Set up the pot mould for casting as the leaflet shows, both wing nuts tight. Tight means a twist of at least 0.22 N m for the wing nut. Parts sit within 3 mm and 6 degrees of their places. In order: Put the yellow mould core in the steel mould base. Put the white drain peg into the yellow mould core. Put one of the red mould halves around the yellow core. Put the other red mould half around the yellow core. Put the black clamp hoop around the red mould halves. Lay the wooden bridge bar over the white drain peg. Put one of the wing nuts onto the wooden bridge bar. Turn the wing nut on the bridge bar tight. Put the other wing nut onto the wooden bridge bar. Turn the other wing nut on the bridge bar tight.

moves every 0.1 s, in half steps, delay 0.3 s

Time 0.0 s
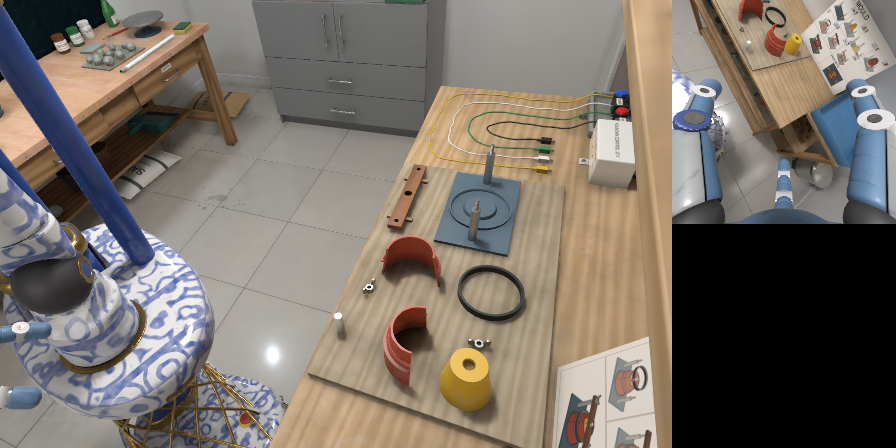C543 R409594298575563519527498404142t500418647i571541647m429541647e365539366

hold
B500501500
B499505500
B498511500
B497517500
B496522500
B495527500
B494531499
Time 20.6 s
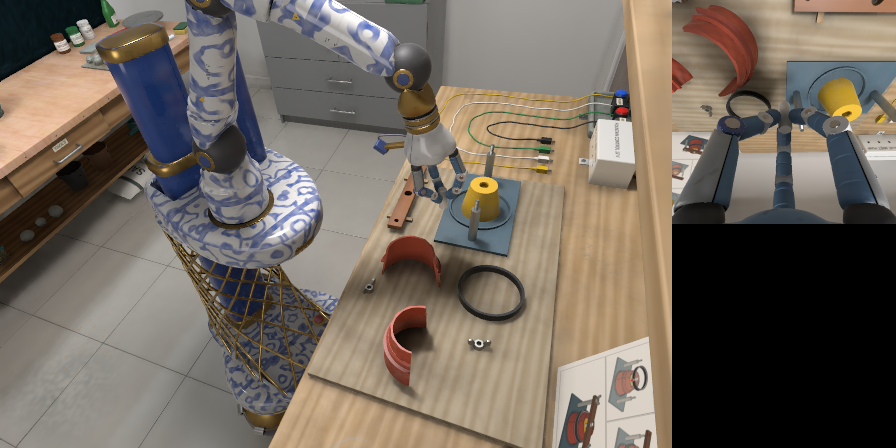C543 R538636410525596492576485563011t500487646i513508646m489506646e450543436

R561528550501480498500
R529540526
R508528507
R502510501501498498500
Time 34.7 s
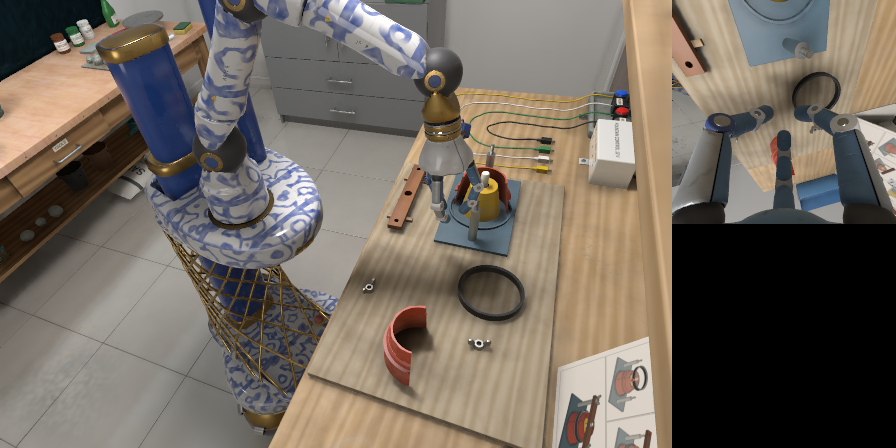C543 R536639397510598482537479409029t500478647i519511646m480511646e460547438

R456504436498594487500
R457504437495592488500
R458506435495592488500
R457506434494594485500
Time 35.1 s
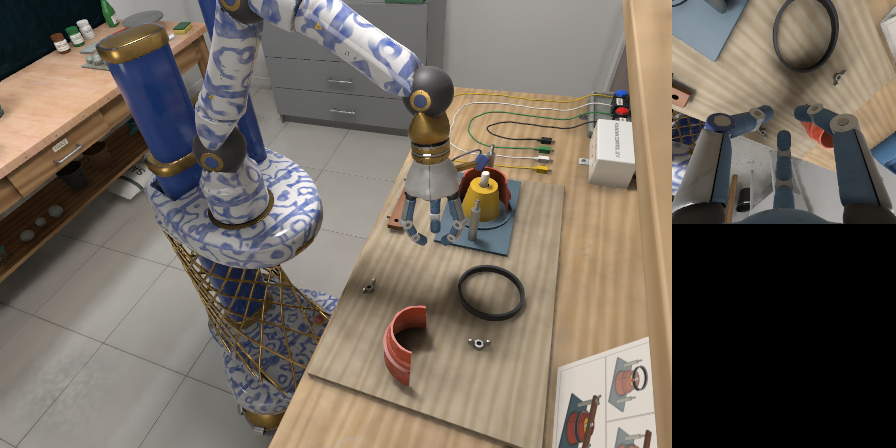C543 R528640385505598479477481405029t500478647i519511646m480511646e460547437

R456506436493592484500e521510500
R454506435491592483500
R457508437488590484500
R459512438488588484500
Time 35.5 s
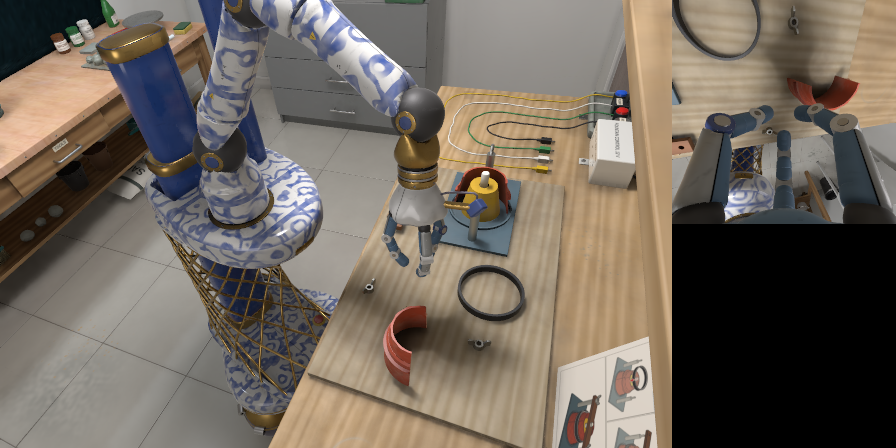C543 R518641371498597476420484442029t500478647i519511646m480511646e463549436

R469518453491570488500
R479522468492550491500
R488516484494528494500
R496506495
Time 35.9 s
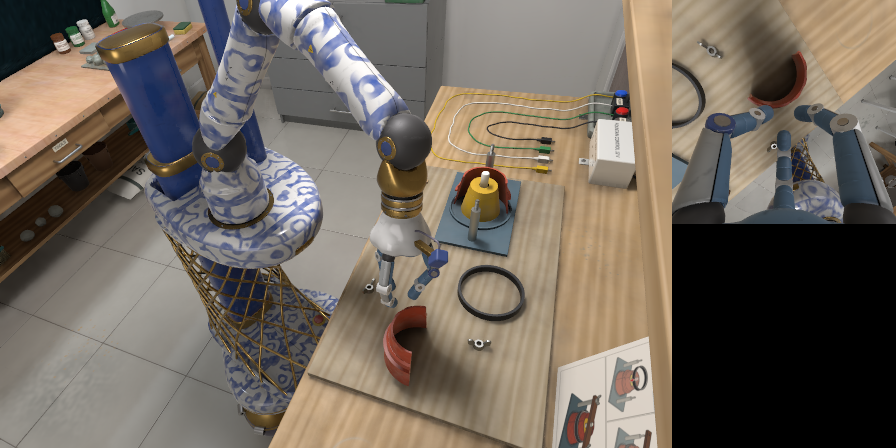C543 R508643356492596473401496513029t500478647i519511646m480511646e468552435

R500500500500502500500
hold
R500500500
hold
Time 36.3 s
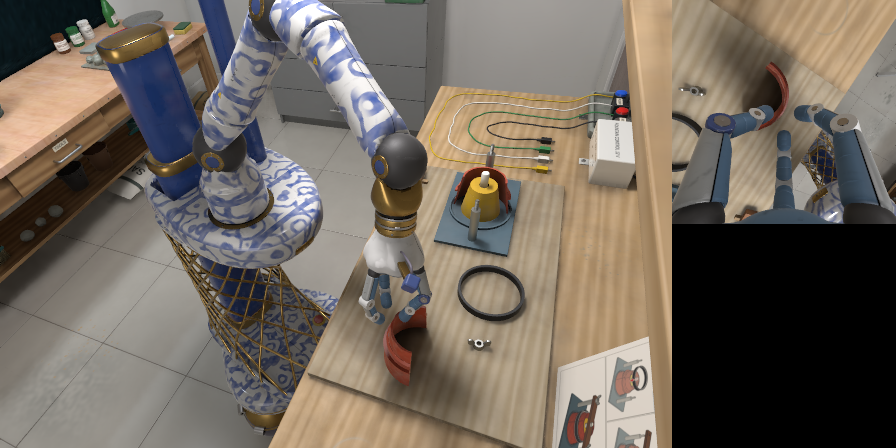C543 R504646351490595471407501537029t500478647i519511646m480511646e472555434

hold
R501516498t500501500i499500500m501500500
R501530498498498499500m501499500
R501536498t500505498i495497498m505497498
R500530500t500502500i499499500m501499500
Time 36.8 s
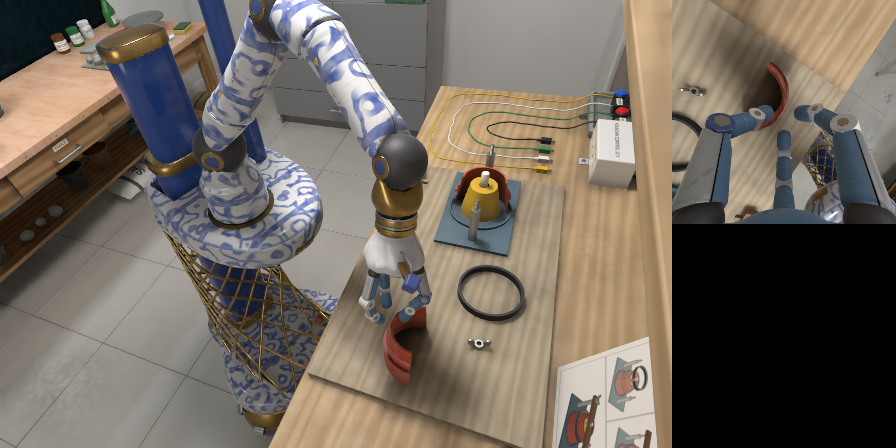C543 R505646351490595471407501537029t500478647i519511646m480511646e472555434

R500518500t500504500i497498500m504498500
Rt500503501i498499501
R500500500t500504500i497498500
Rt500504500i496498500m504498500
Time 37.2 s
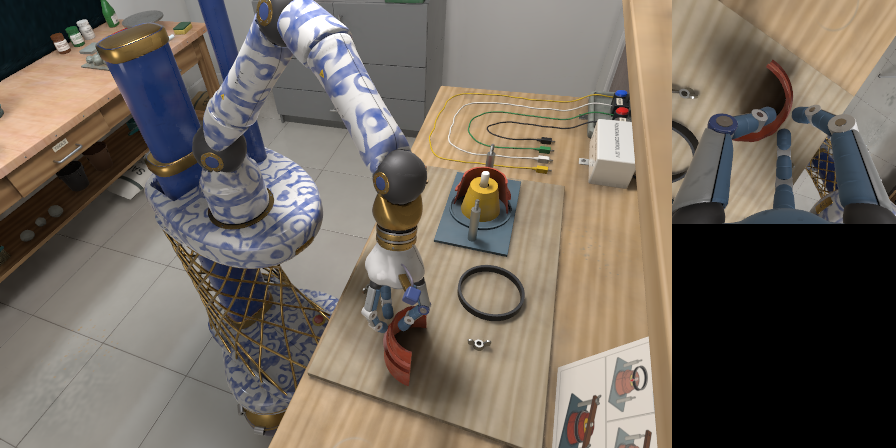C543 R505654351490595471407501537022t500481646i517510646m483510646e474557433

Rt500505500i496498500
Rt500504500i496498500m504498500
Rt500505500i496498500m504498500
Rt500505500i496497500m504498500
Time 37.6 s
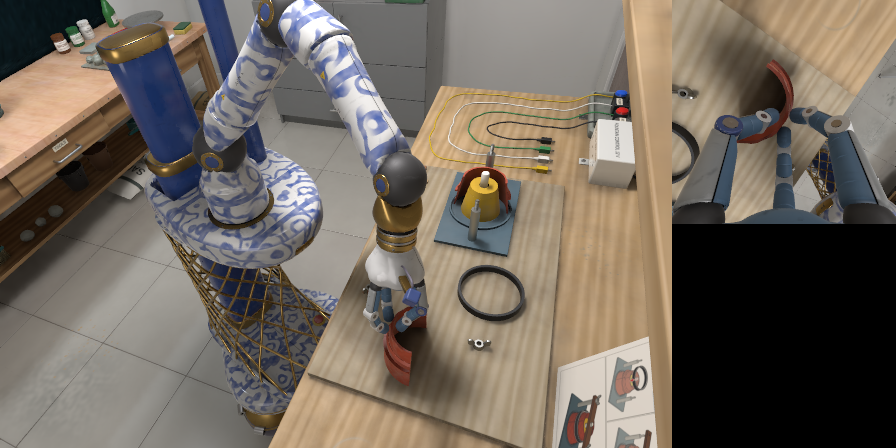C543 R505654351490595471407502537014t500486646i513508646m486508646e475557433

Rt500503500i496497500m504497500
Ri498498499m502498499
Rt500505497i495496496m505496496
Rt500508495i491495494m508494494
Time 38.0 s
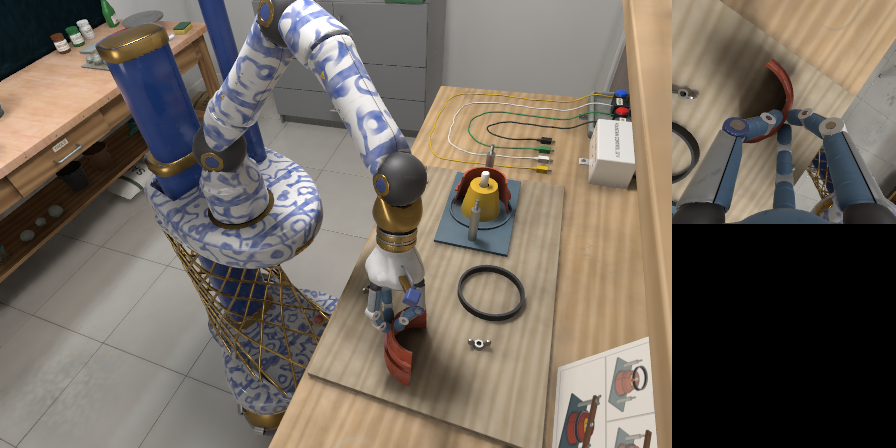C543 R505654351490595471407502537006t500490647i510506647m490507647e475557433

Ri492495495
Rt500509495
Rt500509496i494494497m505494497
hold
hold
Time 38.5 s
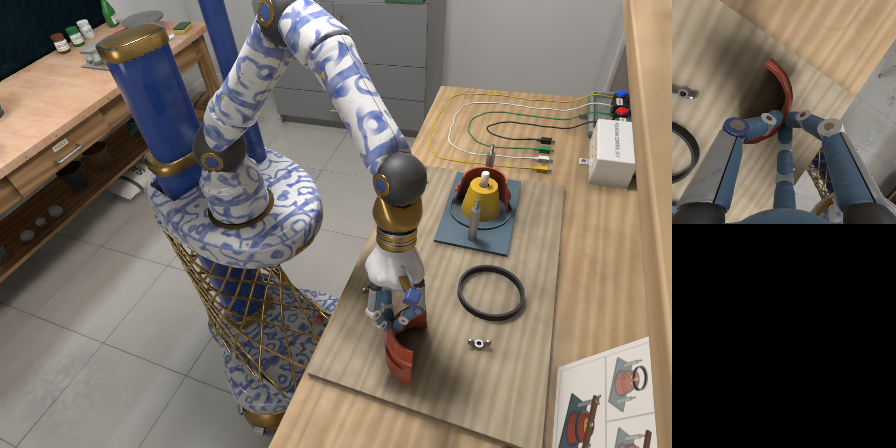C543 R505654351490595471407502537001t500491646i507505645m493506645e475557433

hold
R503480504500498500500
R508458514500492500500
R527444538500474500500i495494496m505493497
R547436563502458501500
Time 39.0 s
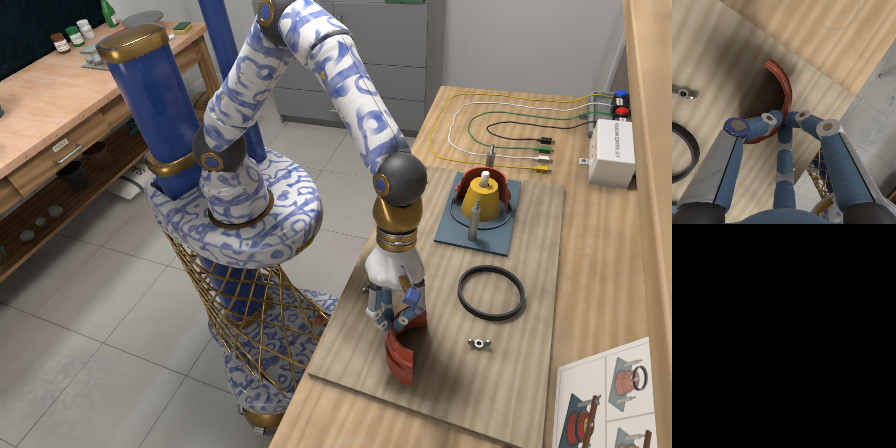C543 R505654351490595471407501536001t500491647i506505646m493505645e475557433

R560434582501448503500
R566436587501442503500
R565440589502440501500
R566440590502440501500i496494496m504493496
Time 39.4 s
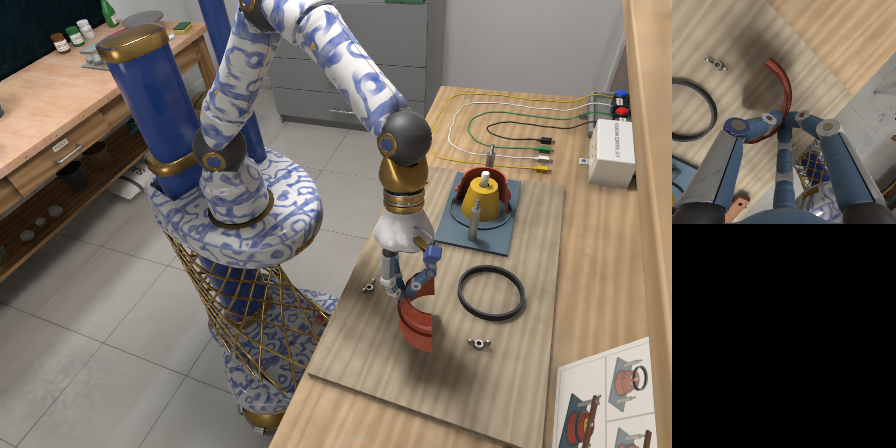C543 R511643359495595470402501520001t500491647i506505646m493505646e468552438

R568442591502438501500
R571446593502438501500
R571450593502438501500
R571456593502438501500
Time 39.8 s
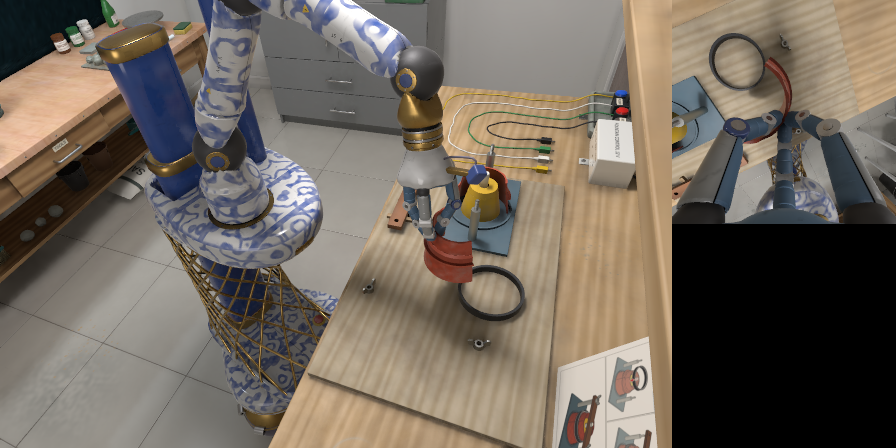C543 R527628380509595471404500471001t500490647i507504646m493505646e458546443

R572468596502436501500m503493497
R571486593500436500500
R563528584500442500500
R550572565500456500500t500510495i497494497
